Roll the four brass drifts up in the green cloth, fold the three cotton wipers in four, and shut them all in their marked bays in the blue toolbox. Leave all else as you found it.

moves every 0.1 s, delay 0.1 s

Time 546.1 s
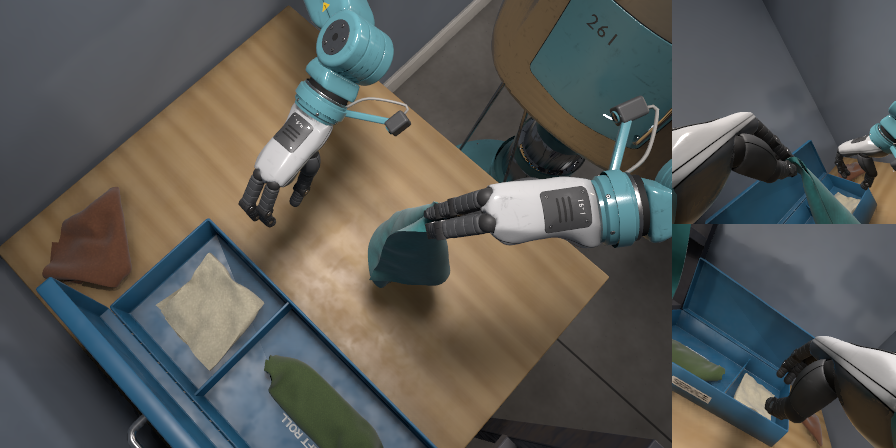C574 R485675305486593465429466438033t515523624i521570625m504571625e495650409 L528630288438577513577557529000t513461625i520450626m504451626e636623249

hold
hold
hold
hold
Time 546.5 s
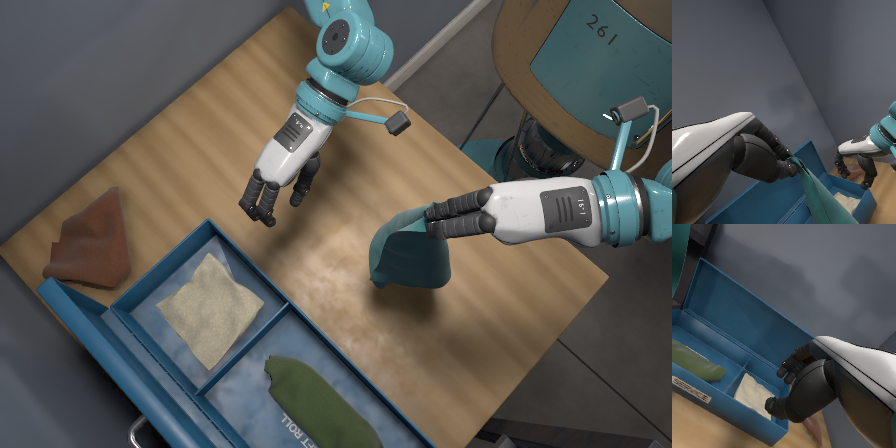C574 R485675305486593465429466438033t515523624i521570625m504571625e495650409 L528630288438577513577557530000t513461625i520450626m504451626e636623249

hold
hold
hold
hold
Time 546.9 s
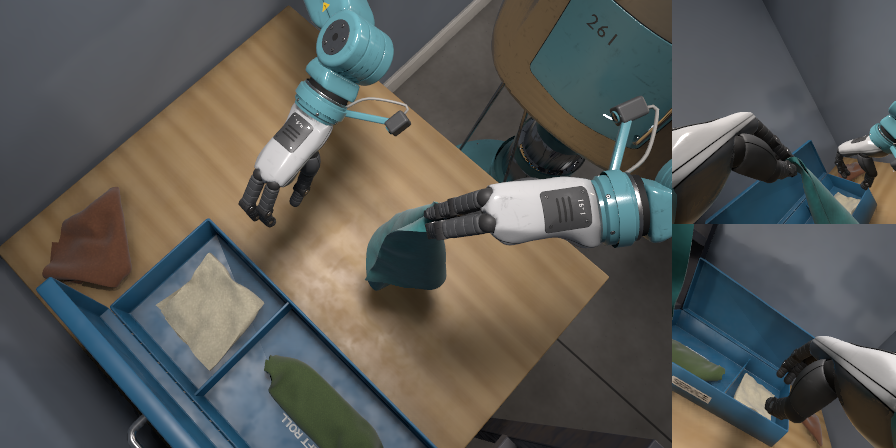C574 R485675305486593465429466438033t515523624i521570625m504571625e495650409 L528630288438577513577557530000t513461625i520450626m504451626e636623249

hold
hold
hold
hold
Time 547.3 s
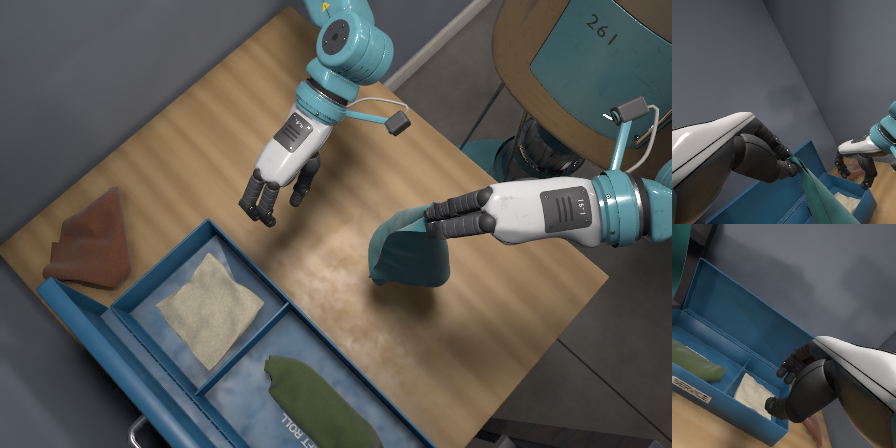C574 R485675305486593465429466438033t515523624i521570625m504571625e495650409 L528630288438577513577557530000t513461625i520450626m504451626e636623249

hold
hold
hold
hold
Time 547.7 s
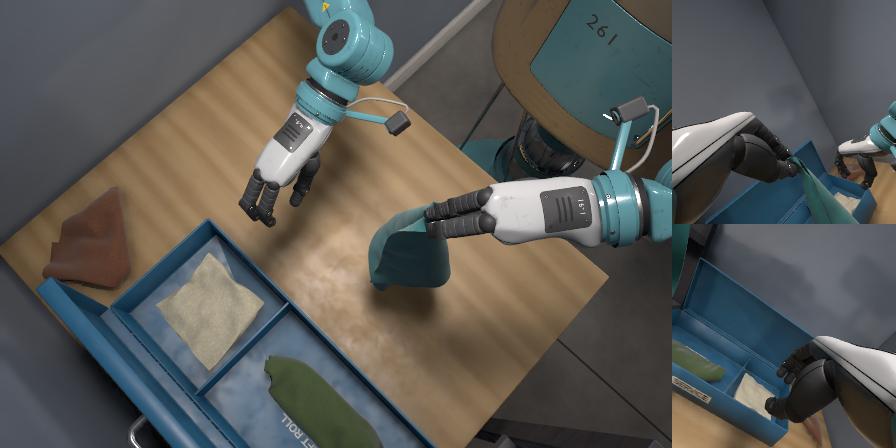C574 R485675305486593465429466438033t515523624i521570625m504571625e495650409 L528630288438577513577557529000t513461625i520450626m504451626e636623249

hold
hold
hold
hold
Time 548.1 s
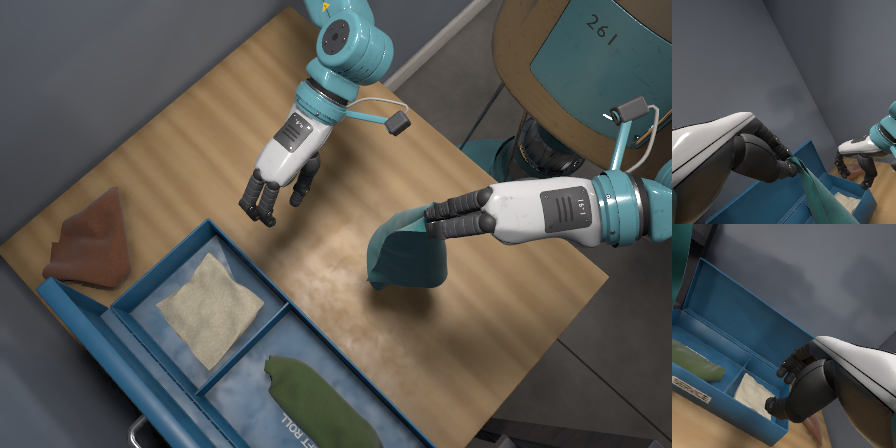C574 R485675305486593465429466438033t515523624i521570625m504571625e495650409 L528630288438577513577557529000t513461625i520450626m504451626e636623249

hold
hold
hold
hold
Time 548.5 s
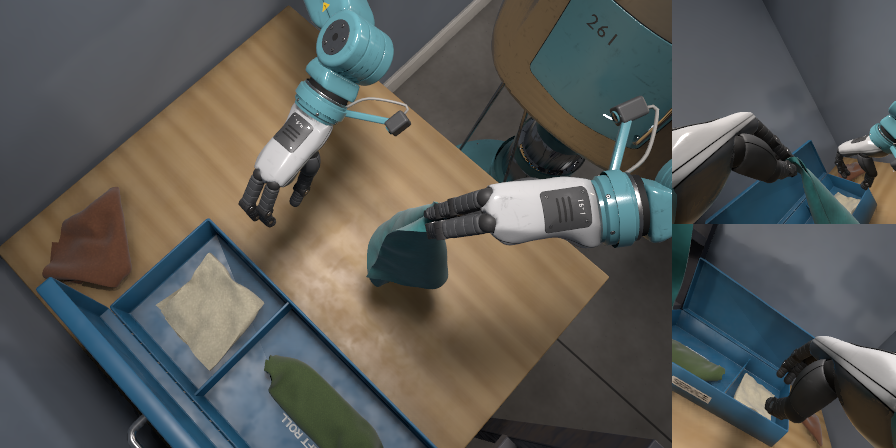C574 R485675305486593465429466438033t515523624i521570625m504571625e495650409 L528630288438577513577557530000t513461625i520450626m504451626e636623249

hold
hold
hold
hold
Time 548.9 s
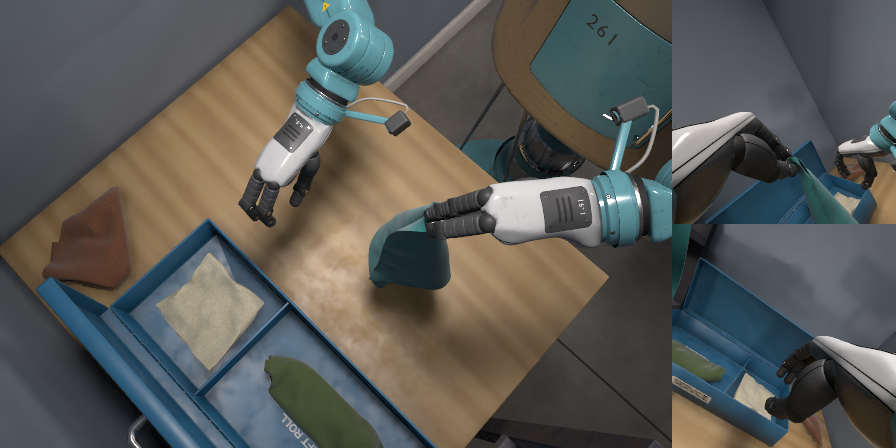C574 R485675305486593465429466438033t515523624i521570625m504571625e495650409 L528630288438577513577557530000t513461625i520450626m504451626e636623249

hold
hold
hold
hold
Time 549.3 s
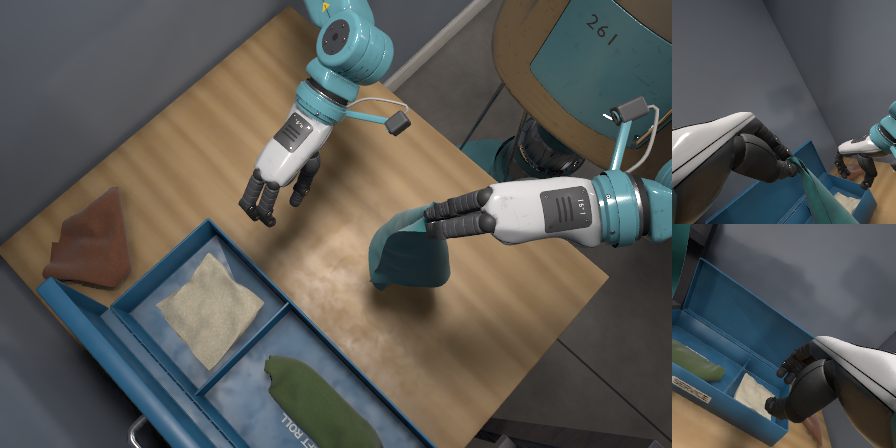C574 R485675305486593465429466438033t515523624i521570625m504571625e495650409 L528630288438577513577557530000t513461625i520450626m504451626e636623249

hold
hold
hold
R500501498499498497500
R501502495497496495500
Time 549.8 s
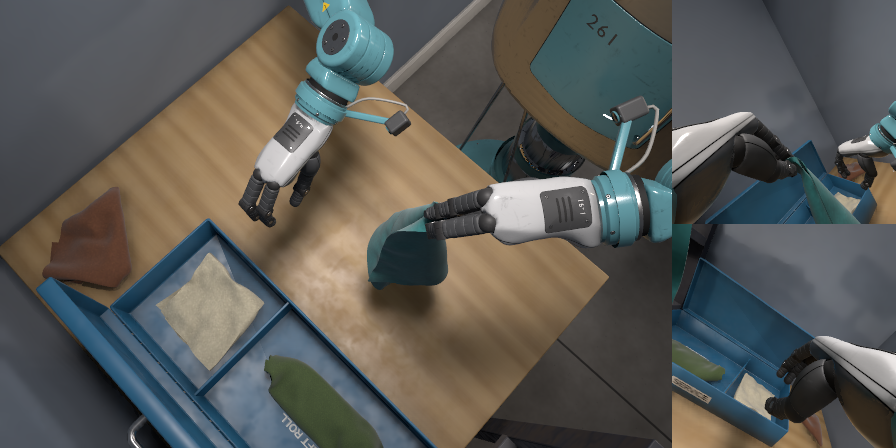C574 R485675305486593465429466438033t515523624i521570625m504571625e495650409 L528630288438577513577557529000t513461625i520450626m504451626e636623249

R501504493495493492500
R501505491494491489500
R501504491493491488500
R502503491493491488500
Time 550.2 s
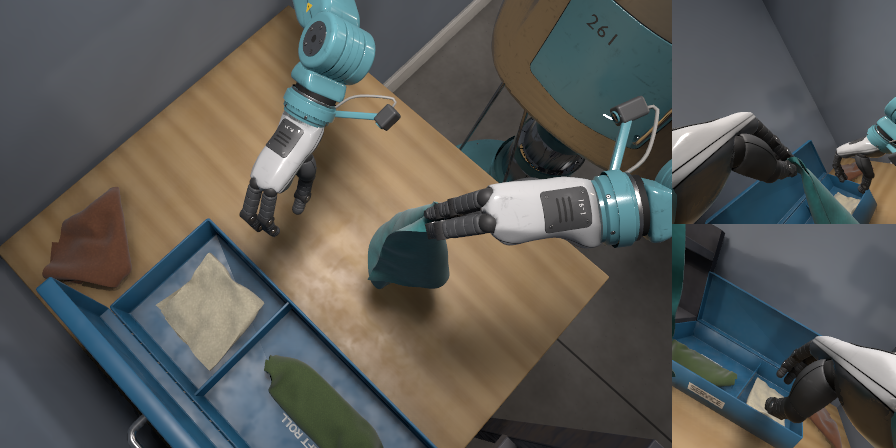C574 R486676302502591458432470433033t515523624i521570625m504571625e496650412 L528630288438577513577557529000t513461625i520450626m504451626e636623249

R502504491493492487500
R502505491493492487500
R502505492493492487500
R502504493493492487500
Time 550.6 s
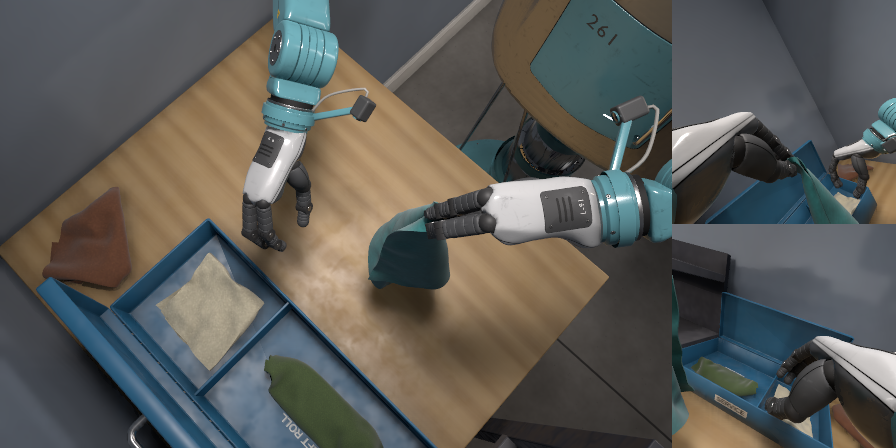C574 R488678298524583451436476427033t515523624i521570625m504571625e496650412 L528630288438577513577557530000t513461625i520450626m504451626e636623249

R503505493494492487500
R503505493494492487500
R503505494494492486500
R503506494494493486500
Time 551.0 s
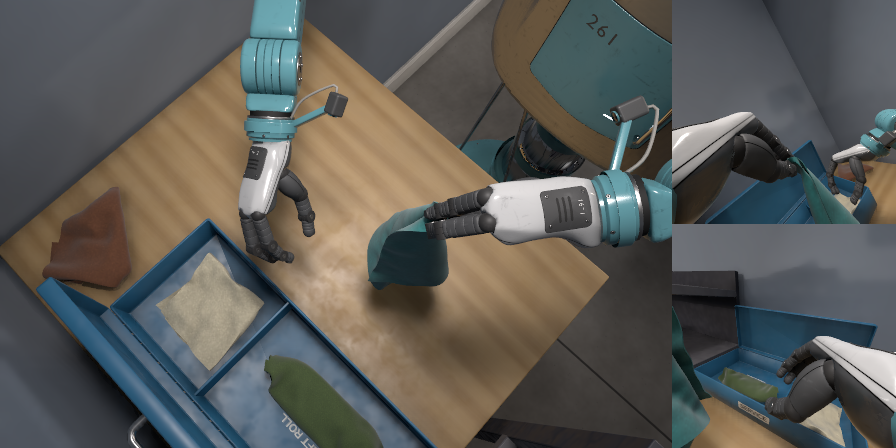C574 R490680295545572447440481422033t515523624i521570625m504571625e496650410 L528630288438577513577557530000t513461625i520450626m504451626e636623248

R503506495495493486500
R504505495495493486500
R504505496495493486500
R504506496495494486500
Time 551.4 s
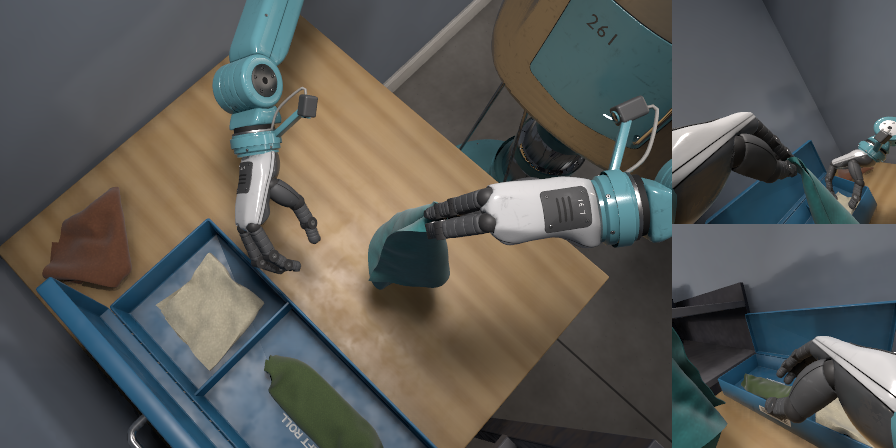C574 R492681292564556448445487417033t515523624i521570625m504571625e499658404 L528630288438577513577557530000t513461625i520450626m504451626e636623249

R504506496495494485500
R505506497495494485500
R505506497495494485500
R505507498496494485500
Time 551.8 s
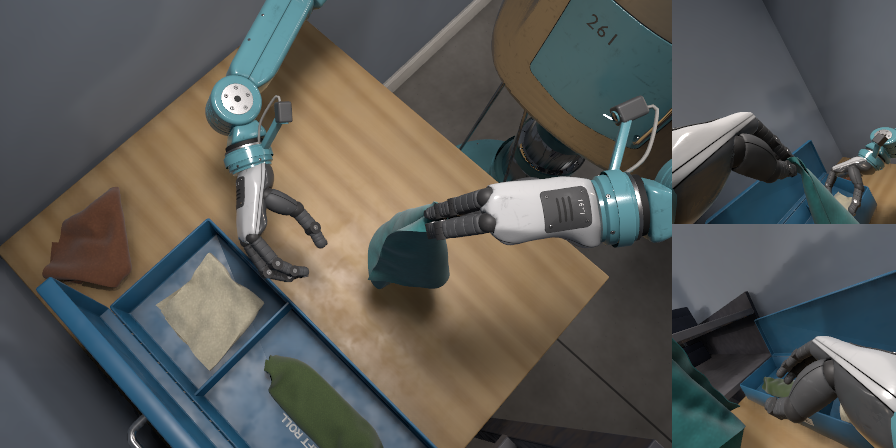C574 R494683291579537451451492414033t515523624i521570625m504571625e504664397 L528630288438577513577557530000t513461625i520450626m504451626e636623249

R506507498497495485500
R506506498497495485500
R505506499497496486500
R504505499497496488500
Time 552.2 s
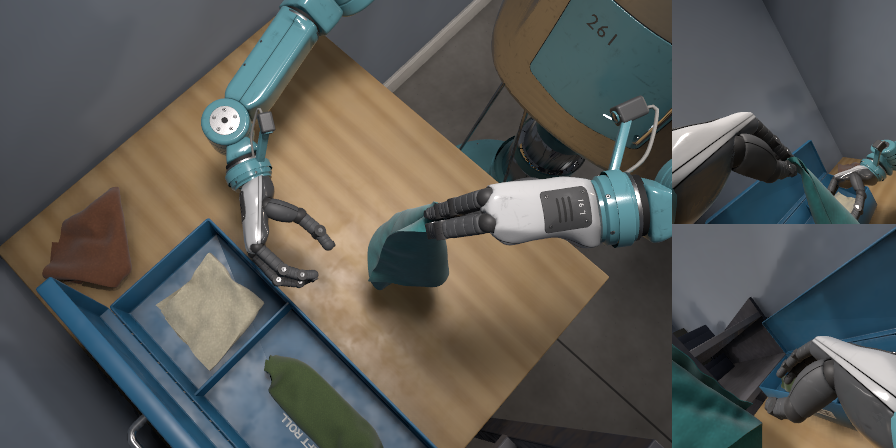C574 R497685291589515456456497410033t515523624i521570625m504571625e508667388 L528630288438577512577557530000t513461625i520450626m504451626e636623249

R504504500498497491500
R503502500499498494500
R501502500500499497500
hold
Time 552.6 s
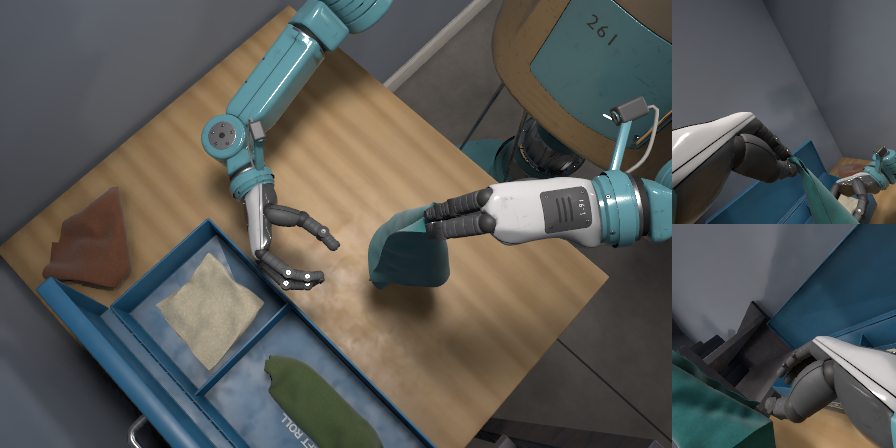C574 R499686291591504459459500409033t515523624i521570625m504571625e510667384 L528630288438577513577557529000t513461625i520450626m504451626e636623249

R500500500
hold
hold
R502500500i500501500
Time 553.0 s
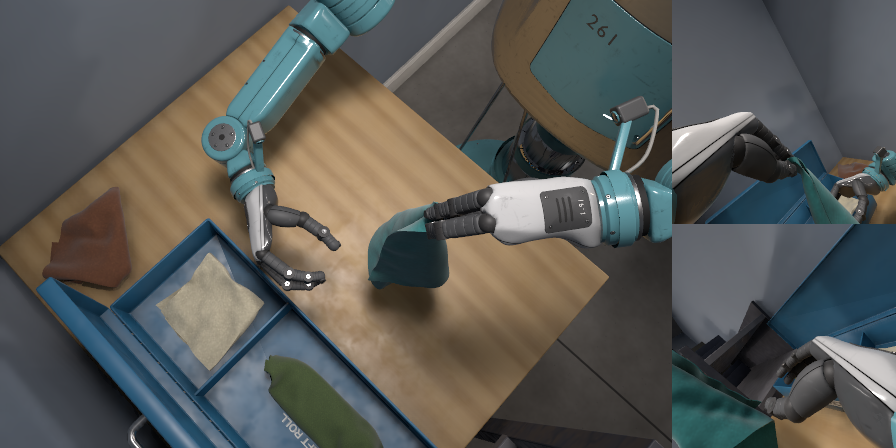C574 R499686291591503460460500409033t515523624i521570625m504571625e509667384 L528630288438577513577557529000t513461625i520450626m504451626e636623249

R504500499t500504500i500499500m500499500
R506501498500499500500t500501500
R508500497t500503500
R509500497500499500500t500508498i500495499m500497499e499500502
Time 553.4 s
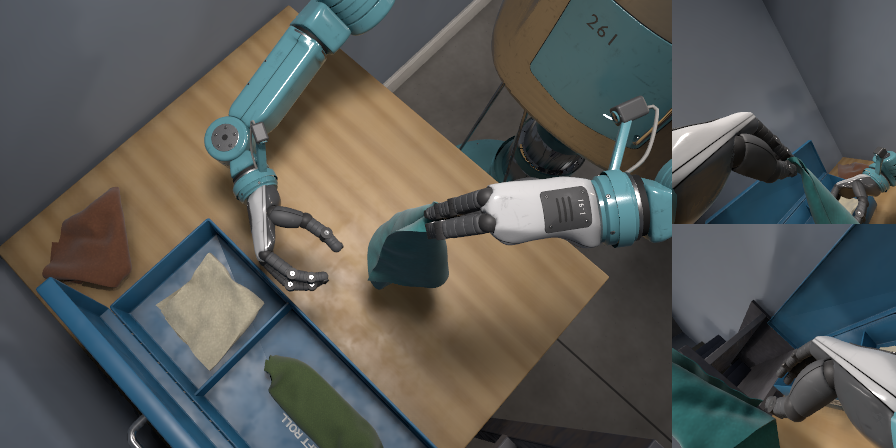C574 R501686290592503460460500408030t515525624i521570625m504570625e510668384 L528630288438577513577557529000t513461625i520450626m504451626e636623249

R509501497500499500500t500499500i500501500m500501500
R509500497500499500500t500503500i500498500m500499500
R510500496t500497501i500501501
R509500496500499500500t500501500i500499500m500499500
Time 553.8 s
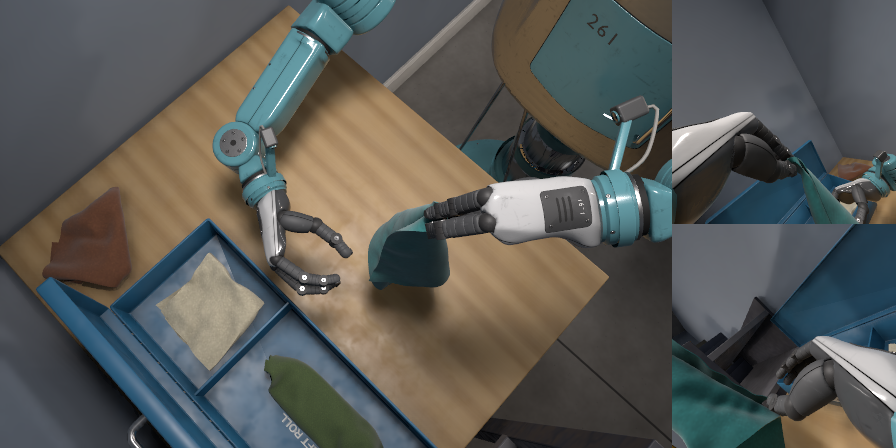C574 R505686289592503462462500408026t515528624i521568625m504569625e510669385 L528630288438577513577557529000t513461625i520450626m504451626e636623249

R508500496t501508498i500495499m500497499
R509500496t500500501i500499500m500501500
R509500496t500505499i500496499m500499500
R508501495t499495501i500502501m500500501
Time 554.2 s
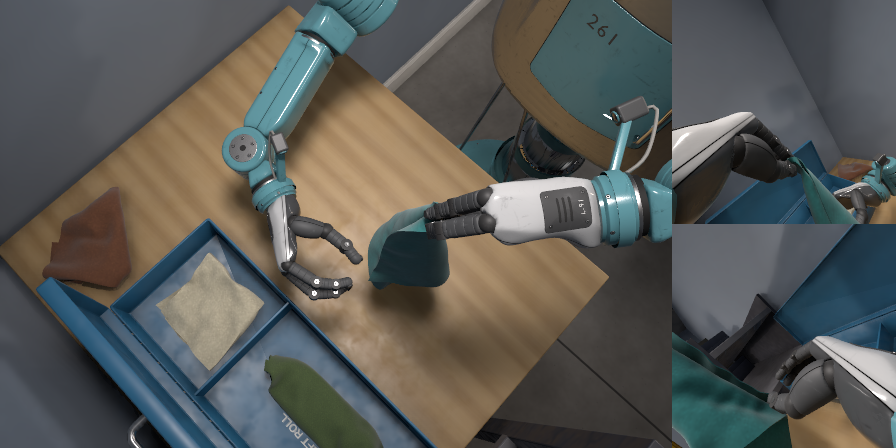C574 R508686287593503462462500407021t516531624i521566625m504568624e511670385 L528630288438577513577557530000t513461625i520450626m504451626e636623249

R508500495
R507500495
R506500496
R505500497
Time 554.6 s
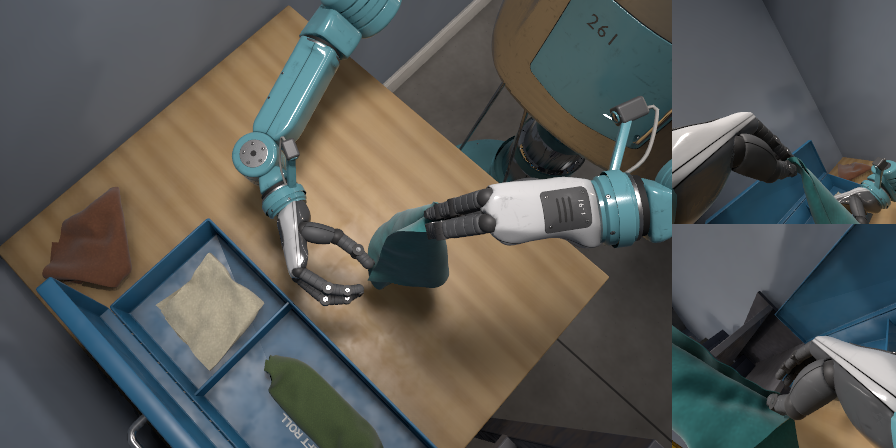C574 R512686285593503462462500407025t515527624i521567625m504567625e512671385 L528630288438577513577557530000t513461625i520450626m504451626e636623249

R503500498
hold
hold
hold
